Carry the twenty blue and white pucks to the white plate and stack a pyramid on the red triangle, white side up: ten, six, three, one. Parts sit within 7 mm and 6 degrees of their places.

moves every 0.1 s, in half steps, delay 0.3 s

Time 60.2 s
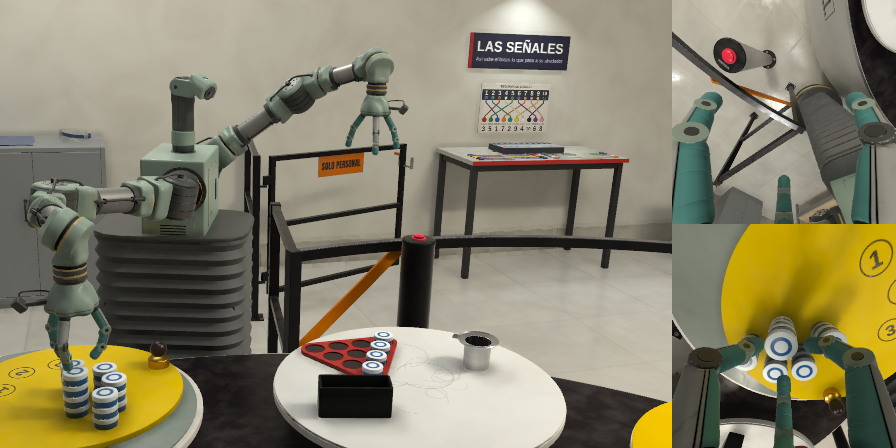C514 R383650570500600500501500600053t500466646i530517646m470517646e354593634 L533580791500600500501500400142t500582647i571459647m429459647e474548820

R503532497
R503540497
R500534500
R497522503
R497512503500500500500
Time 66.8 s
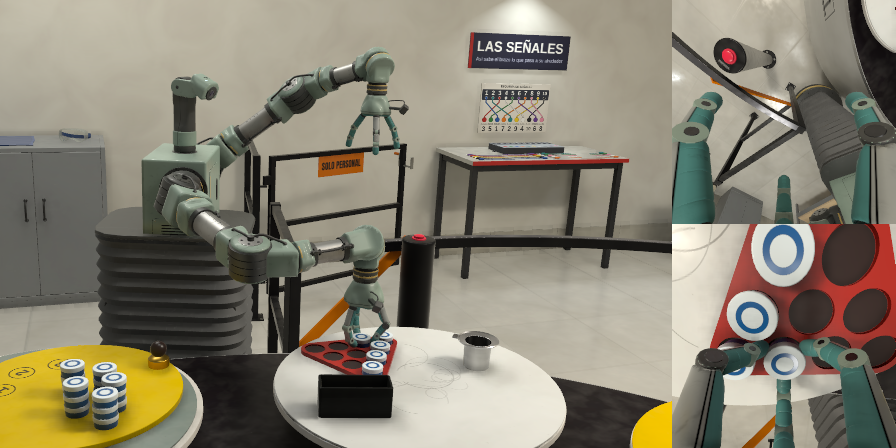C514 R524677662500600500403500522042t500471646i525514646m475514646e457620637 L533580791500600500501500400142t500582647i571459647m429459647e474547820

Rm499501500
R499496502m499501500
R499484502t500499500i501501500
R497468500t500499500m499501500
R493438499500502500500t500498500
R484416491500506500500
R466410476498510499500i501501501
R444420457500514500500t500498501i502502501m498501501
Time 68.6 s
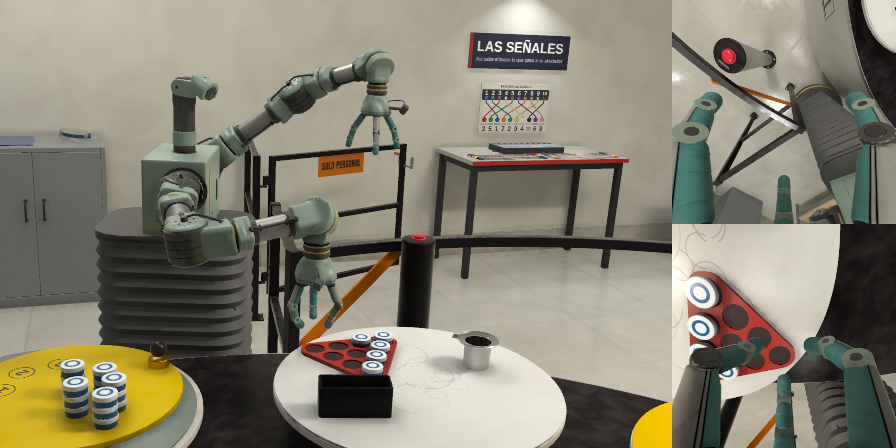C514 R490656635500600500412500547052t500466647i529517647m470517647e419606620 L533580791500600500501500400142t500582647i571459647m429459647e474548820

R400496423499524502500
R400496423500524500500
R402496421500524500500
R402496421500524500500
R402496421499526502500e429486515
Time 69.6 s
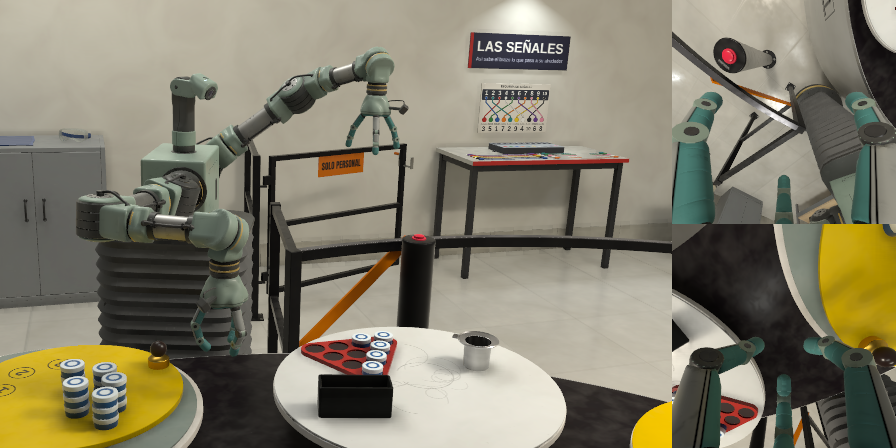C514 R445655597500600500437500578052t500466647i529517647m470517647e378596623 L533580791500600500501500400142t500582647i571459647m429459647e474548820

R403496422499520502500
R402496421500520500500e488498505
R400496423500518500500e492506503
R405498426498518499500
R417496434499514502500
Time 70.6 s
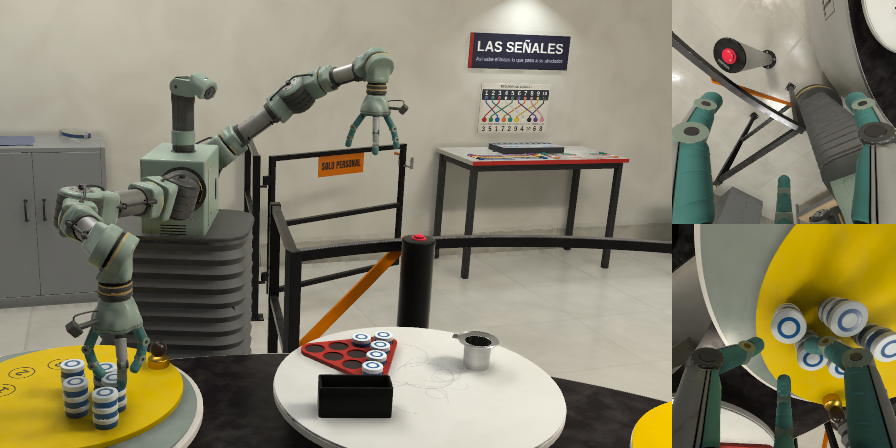C514 R403655562500600501462499592052t500466647i529517647m470517647e371594625 L533580791500600500501500400142t500582647i571459647m429459647e474548820

hold
R497496503
hold
R497500503
R497516503
R497532503
R497538503
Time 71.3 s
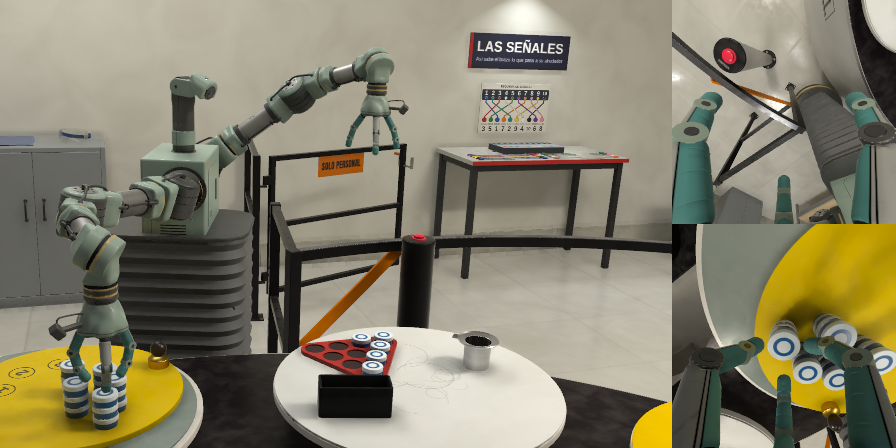C514 R400655560500600500463500593052t500466647i529517647m470517647e372594625 L533580791500600500501500400142t500582647i571459647m429459647e474548820

R499534502
R499524502
R499514502
R497504503500500500500
hold
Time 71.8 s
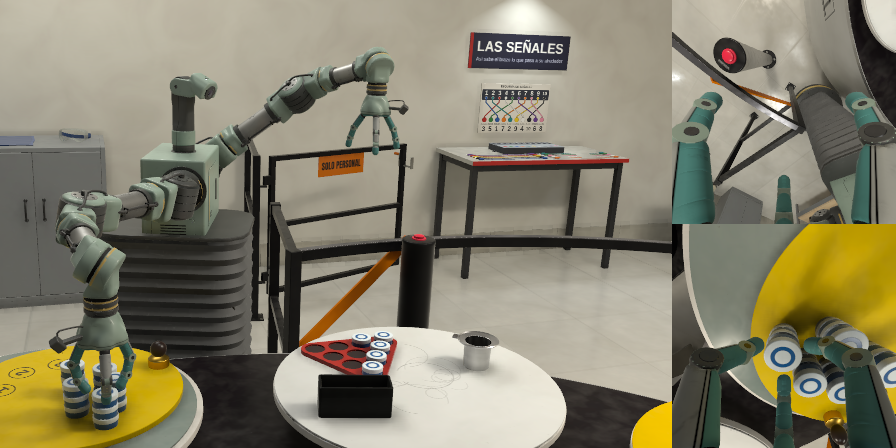C514 R400663560500600500463500593052t500466647i529517647m470517647e371598625 L533580791500600500501500400142t500582647i571459647m429459647e474548820

hold
Rt500509500i492495500m507496500
Rt500503499i497498499m502499499
Rt500506498i492495498m508496498
Rt500502499i498499499m501499499
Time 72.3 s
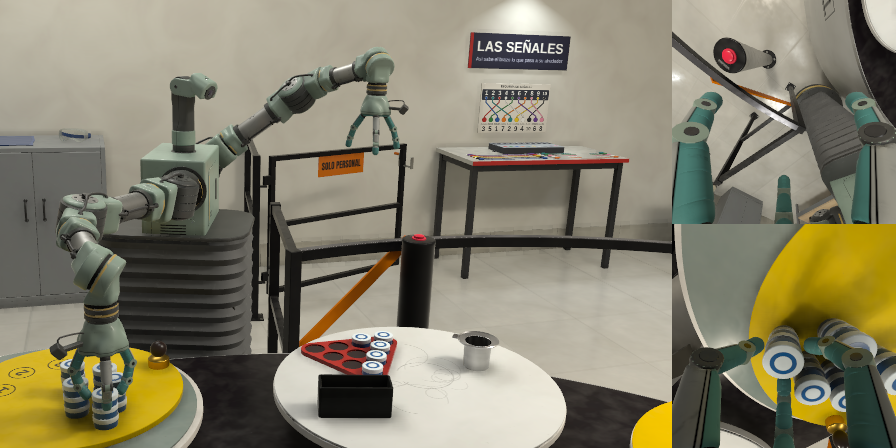C514 R400664560500600500463500593050t500468647i528517647m471517647e371598625 L533580791500600500501500400142t500582647i571459647m429459647e474548820

Rt500506499i493496498m506496499
Rt500510498i488493496m511494497
Rt500512496i485491494m515492494
hold
R497488503
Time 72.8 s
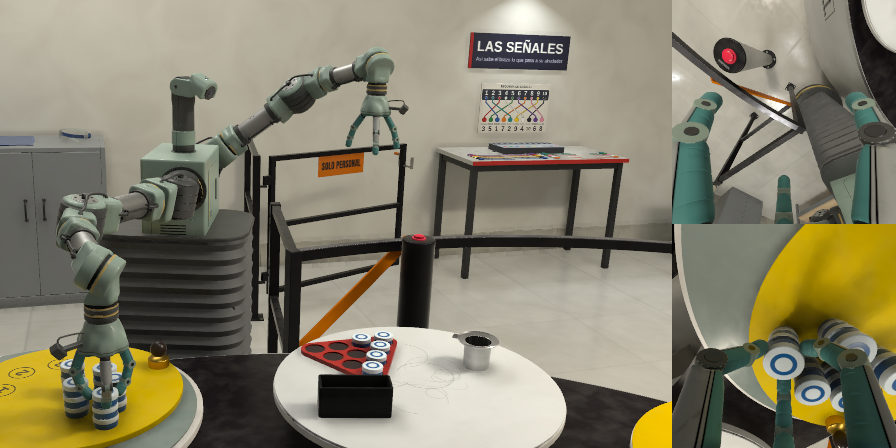C514 R400664560500600500463500593041t500472646i524514646m474515646e371598625 L533580791500600500501500400142t500582647i571459647m429459647e474548820

R497474503
R502458504i486492495m514492495
R508448509500498500500
R529448525500494500500e500480503
R557458547500490500500e496484505
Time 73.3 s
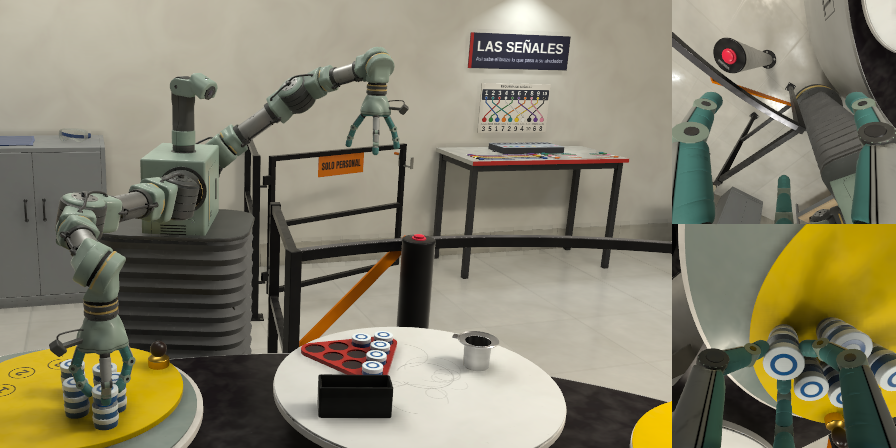C514 R400661560500600500463500593040t500473646i524514646m475515646e371596625 L533580791500600500501500400142t500582647i571459647m429459647e474548820

R584472564500486500500e497492503
R597484575500484500500e503498500
R602492577501480498500
R605496580501478498500
R604498581501476498500
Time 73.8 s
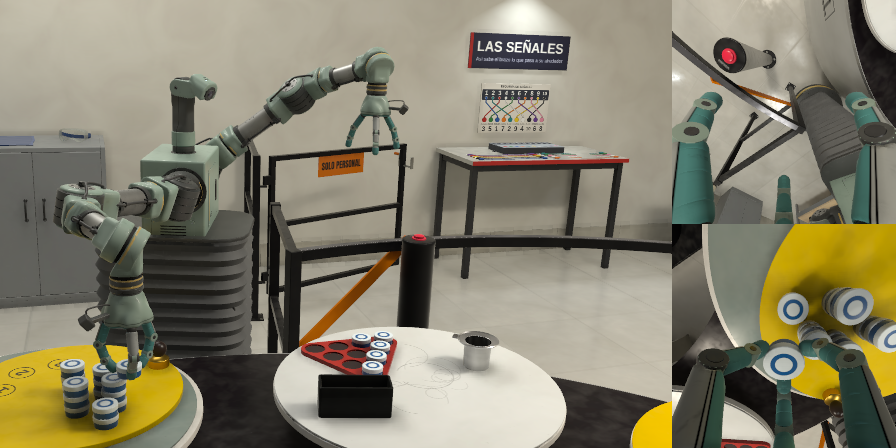C514 R414653570499600499456500590040t500473646i524514646m475515646e370592626 L533580791500600500501500400142t500582647i571459647m429459647e474548820

R604498581500476500500
R604498581501474498500e554516480
R605498580501474498500
R605496580501472498500
R604496581500472500500
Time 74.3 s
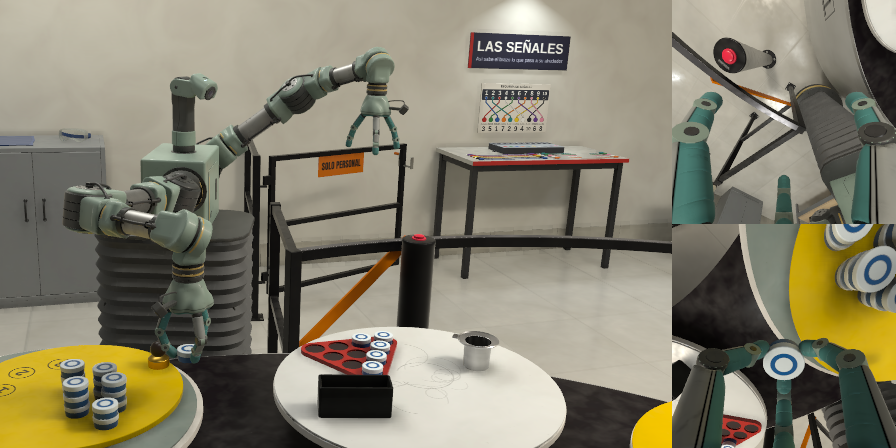C514 R439653589499600500439500580040t500473646i524514646m475515646e377593623 L533580791500600500501500400142t500582647i571459647m429459647e474548820

R605496580500472500500
R605498580500472500500
R605498580501472498500i486493494
R604498581501470498500
R604496581501472498500
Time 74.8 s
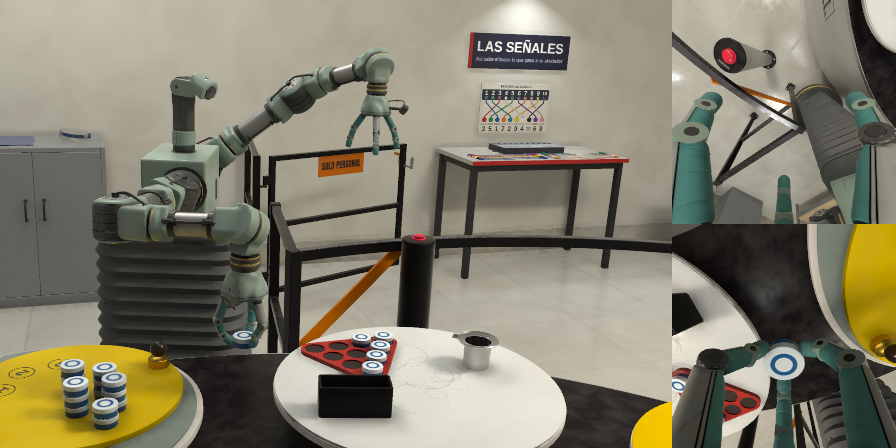C514 R464653607499600500423500564040t500473646i524514646m475515646e395597619 L533580791500600500501500400142t500582647i571459647m429459647e474548820

R604496581500472500500
R605496580500474500500
R605498580500474500500
R603500580500476500500e617524532
R603504580498476499500
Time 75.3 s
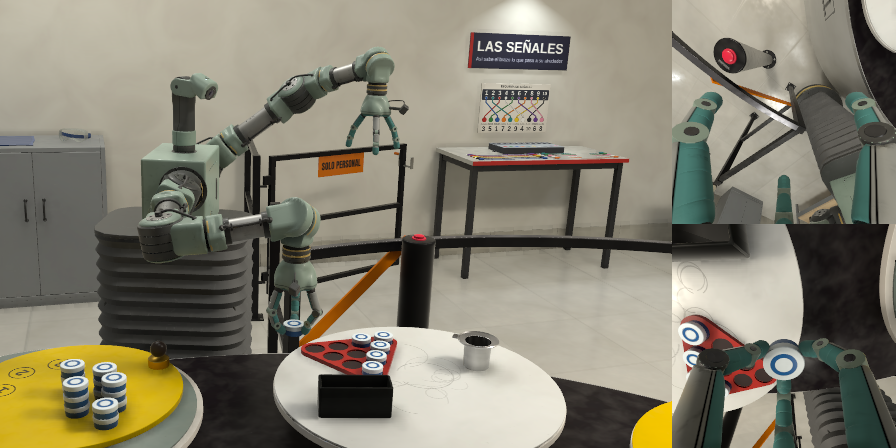C514 R489653625499600500411499545040t500473646i523514646m475515646e420607620 L533580791500600500501500400142t500582647i571459647m429459647e474547820

R600512577500478497500
R595528574500480497500
R575544559500482500500
R548558539500486500500
R523558520500490500500
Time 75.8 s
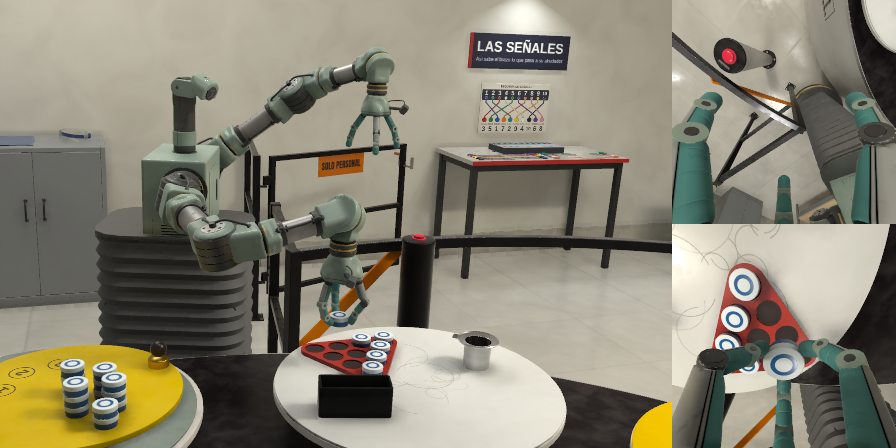C514 R513656643500600500404500528040t500473646i523514646m475515646e446612629 L533580791500600500501500400142t500582647i571459647m429459647e474547820

R506546508500494497500
R499526504
R496510502m515493494
hold
hold
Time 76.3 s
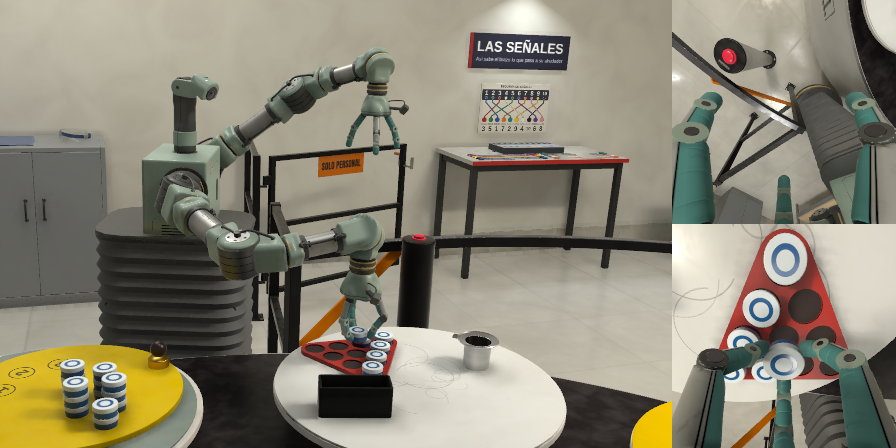C514 R520668648500600500402500520040t500473646i523514646m475515646e452618633 L533580791500600500501500400142t500582647i571459647m429459647e474547820

hold
hold
R497510500
R498524499
R499532502
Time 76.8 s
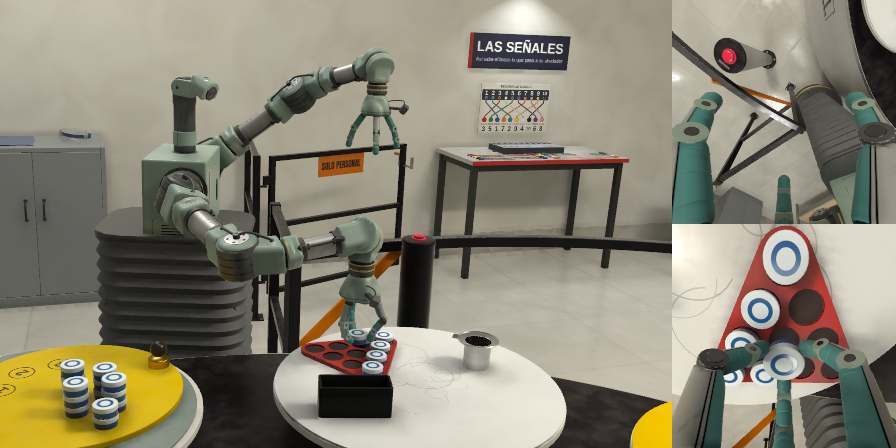C514 R520668648500600500402500520040t500473646i523514646m475515646e452618633 L533580791500600500501500400142t500582647i571459647m429459647e474547820

R499528502
R497522503
R499516502
R497510503
R497506503t500508498i490495496m512494496
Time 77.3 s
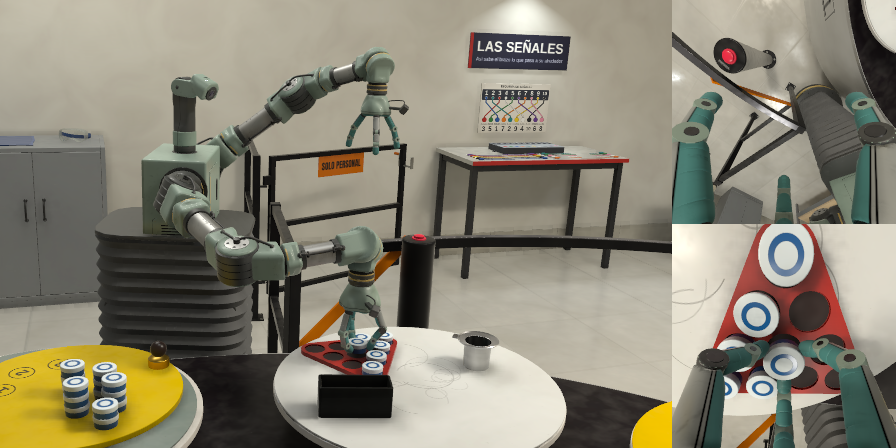C514 R520675648500600500402500520040t500473646i523514646m475515646e451621633 L533580791500600500501500400142t500582647i571459647m429459647e474547820

Rt500503499i496498499m504498499
Rt500499500i501500500m499500500
Rt500498500i502501500m498501500
Rt500497500i503502500m497502500
hold
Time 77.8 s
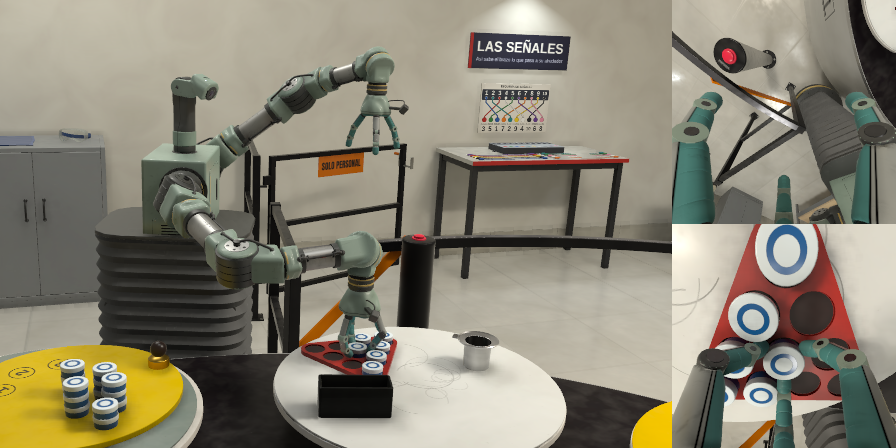C514 R521677648500600500402500520042t500471647i525515646m474515646e451622634 L533580791500600500501500400142t500582647i571459647m429459647e474547820

hold
Rt500498499i502501500m498501500
R497496500i502501500m498501500
R497484500t500499500
R497466500i502501501
R493436499500504500500m501500500
R481414494500508500500
